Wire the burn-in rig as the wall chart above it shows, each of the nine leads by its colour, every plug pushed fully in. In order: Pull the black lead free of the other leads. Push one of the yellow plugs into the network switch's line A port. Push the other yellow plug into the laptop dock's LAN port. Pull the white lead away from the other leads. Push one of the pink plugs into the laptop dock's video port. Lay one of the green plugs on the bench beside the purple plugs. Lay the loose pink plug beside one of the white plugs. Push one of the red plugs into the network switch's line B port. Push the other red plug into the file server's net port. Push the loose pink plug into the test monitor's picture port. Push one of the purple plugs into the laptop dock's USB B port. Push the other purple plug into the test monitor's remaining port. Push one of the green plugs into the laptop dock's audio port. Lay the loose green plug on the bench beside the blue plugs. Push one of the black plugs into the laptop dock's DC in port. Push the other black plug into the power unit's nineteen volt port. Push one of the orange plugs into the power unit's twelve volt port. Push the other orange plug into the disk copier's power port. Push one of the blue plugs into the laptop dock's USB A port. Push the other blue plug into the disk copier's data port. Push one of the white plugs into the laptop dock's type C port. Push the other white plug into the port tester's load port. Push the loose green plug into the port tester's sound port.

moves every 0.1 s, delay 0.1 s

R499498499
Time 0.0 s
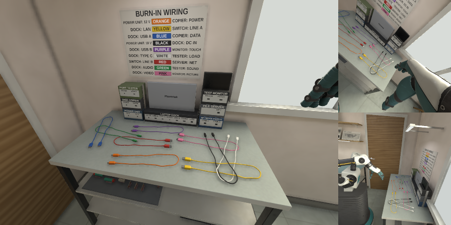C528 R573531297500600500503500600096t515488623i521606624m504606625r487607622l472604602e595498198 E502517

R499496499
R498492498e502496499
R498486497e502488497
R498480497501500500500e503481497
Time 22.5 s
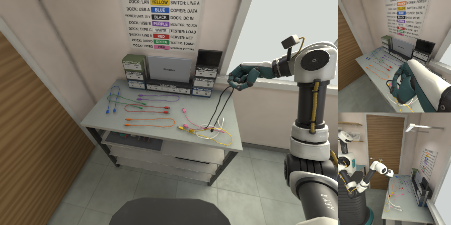C547 R559577351440579484474500597000t517539607i519551609m507545563r490543556l478542551e597598280 E501546

R501495508500501500500
R503493514500502501500
R504492519500502502500
R505490524499502502500
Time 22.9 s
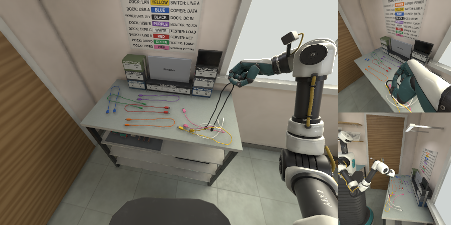C547 R561576356439578485476500597000t517539607i519551609m507545563r490543556l478542551e594597283 E501546

R506489526499503502500
R505490524500503502500
R504491519
R503493513500502500500
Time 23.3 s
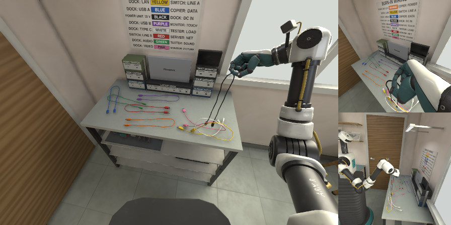C547 R563573367436576486479500598000t517539607i519551609m507545563r490543556l478542551e588592291 E501546

R502495508500502500500
R500497504
hold
hold
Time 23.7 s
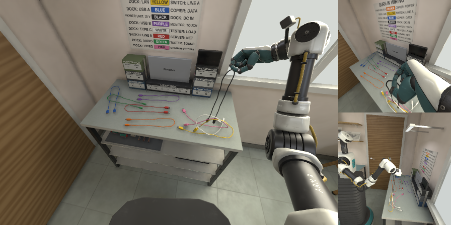C547 R564571370436575487480500598000t517539607i519551609m507545563r490543556l478542551e586589295 E501546

hold
hold
hold
hold
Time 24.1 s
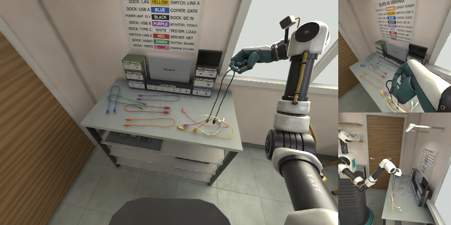C547 R564571370436576487481500598000t517539607i519551609m507545563r490543556l478542551e586589295 E501546

hold
hold
hold
hold
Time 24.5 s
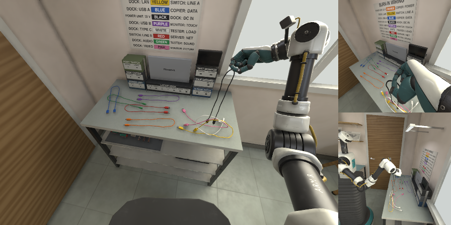C547 R564571370436576487481500598000t517539607i519551609m507545563r490543556l478542551e586589295 E501546

hold
hold
hold
R499497498500504502500
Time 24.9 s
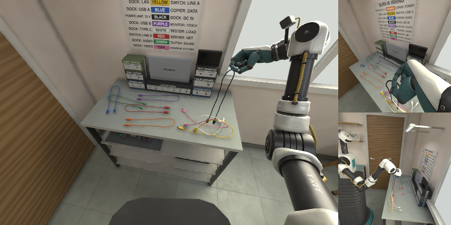C547 R564571370436576487481500598000t517539607i519551609m507545563r490543556l478542551e586589295 E501546

R499497498501508503500
R498497497501514504500
R497496496500518506500
R497496496500523508500
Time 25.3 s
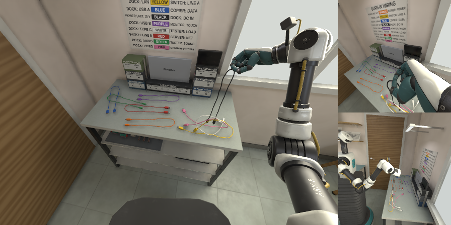C547 R564571370431572498496499600000t517539607i519551609m507545563r490543556l478542551e588593291 E501546

R497497496501526508500
R496497495501527508500
R495497496502526508500
R494497496502527507500
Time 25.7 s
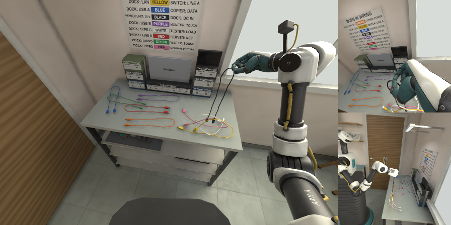C547 R563570370427564526533500594000t517539607i519551609m507545563r490543556l478542551e588602284 E501546

R493498497502527505500
R493498497503528504500
R492499497503527503500
R493499496502524502500
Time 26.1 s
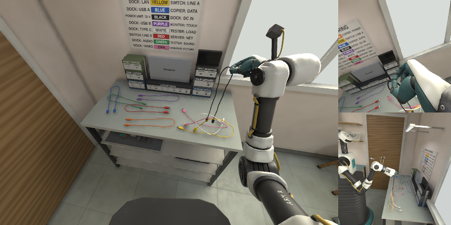C547 R562569370437557552563500577000t517539607i519551609m507545563r490543556l478542551e571612285 E501546

R494500497501520501500
R495499498501515500500
R497498502500510500500
R501492516500505500500
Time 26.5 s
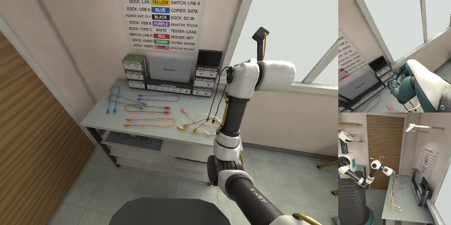C547 R561569370455553571584500554000t517540607i519551609m507545563r490543556l478542551e547615288 E501546

R504486528
R503488522
R499496502
R491510466
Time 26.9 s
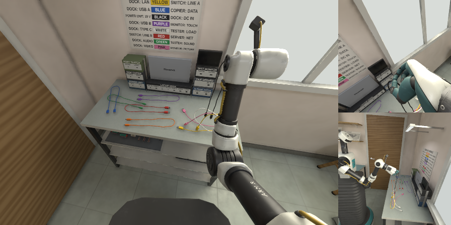C547 R563566378456554572586501552000t517540607i519551609m507545563r490543556l478542551e545609293 E501546

R486519439
R489515451
R496502486
R505486532
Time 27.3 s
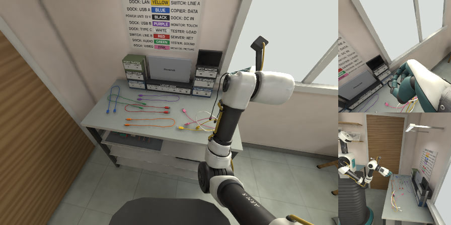C547 R560571361457553573586500551000t517540607i519551609m507545563r490543556l478542551e539618285 E501546

R511474560
R509479547
R502491515
R494505483
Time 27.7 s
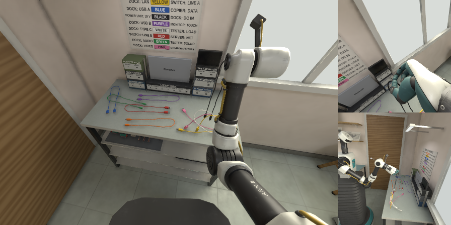C547 R563565378456554572586501552000t517540607i519551609m507545563r490543556l478542551e545609293 E501546

R491513467
R493511474
hold
hold
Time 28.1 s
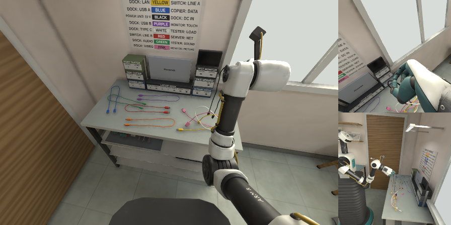C547 R561569370457553573586500551000t517540607i519551609m507545563r490543556l478542551e542614289 E501546

hold
hold
hold
hold
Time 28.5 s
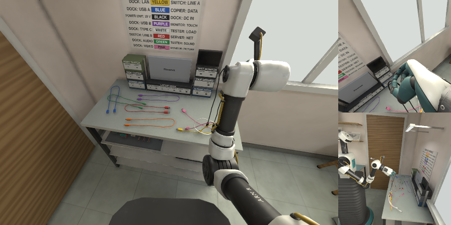C547 R561569370456554572586500552000t517540607i519551609m507545563r490543556l478542551e542614288 E501546

R499498498
hold
hold
hold
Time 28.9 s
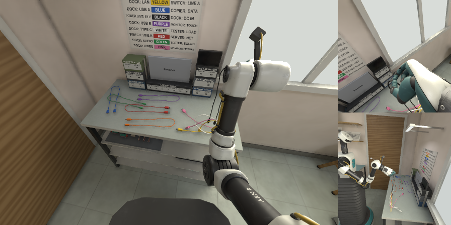C547 R561569370456554572586500552000t517540607i519551609m507545563r490543556l478542551e543614288 E501546

hold
hold
hold
hold
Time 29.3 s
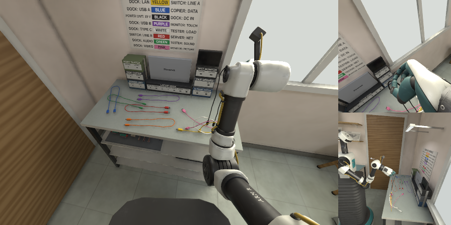C547 R561569370456554572586500552000t517540607i519551609m507545563r490543556l478542551e543615288 E501546

hold
hold
hold
hold
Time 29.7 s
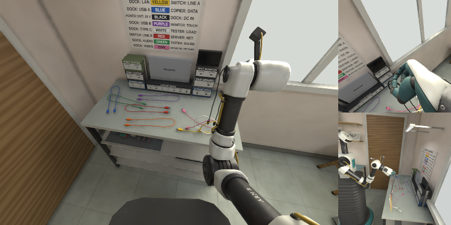C547 R561569370456554572586500552000t517540607i519551609m507545563r490543556l478542551e543615288 E501546

hold
R499498499 B500501500
R500498499 B500502499
R500498499 B501503499
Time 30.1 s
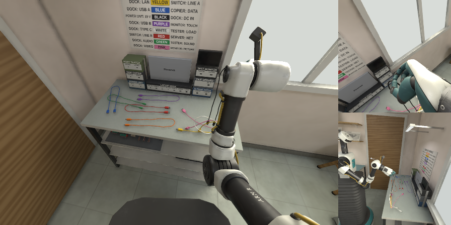C547 R561569370456554572586500552000t517540607i519551609m507545563r490543556l478542551e543615288 E501546

B501503499
R500498499 B501503499
R502498499 B500504498
R503498498 B501505498
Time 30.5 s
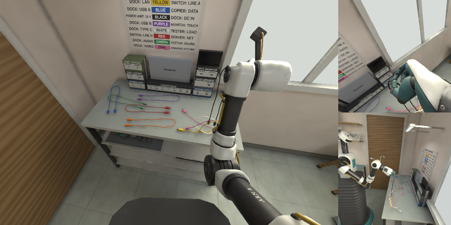C547 R562569370456554572586500552000t517540607i519551609m507545563r490543556l478542551e544615288 E501546

R502498498500499500500 B501505498
R501498499 B501505498
R502499499 B501506497
R503498498 B501507497
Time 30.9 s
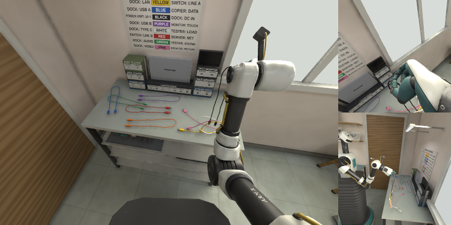C547 R563569370456554572585500552000t517540607i519551609m507545563r490543556l478542551e547615288 E501546

R503498498 B501508497
R503498498500499500500 B502508497
R504498499 B502508497
R505498500500499500500 B502509497
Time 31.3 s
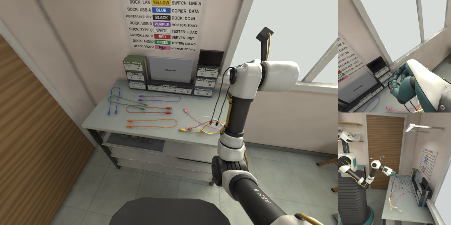C547 R565569370455554571585500553000t517540607i519551609m507545563r490543556l478542551e551615288 E501546

R505498499 B502509496
R504498498 B502510496
R505498498500499500500 B502510496
R505498498 B502511496
